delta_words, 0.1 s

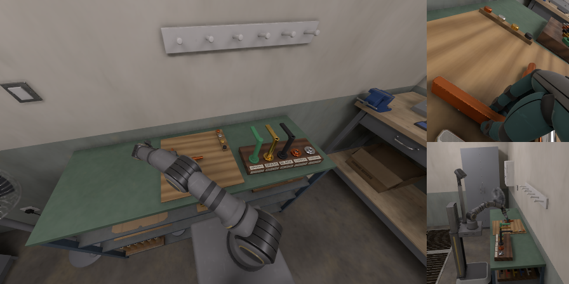R -230 664 482, -7 96 28, 97 0 24, 7, tips 13 29 104, 17 49 105, 3 50 105. Base. Camera 688, 0 73 68, 100 0 0

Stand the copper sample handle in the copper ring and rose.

R up 2 tipleft 1 close 7t503520491i500488495m500493497 B500500500
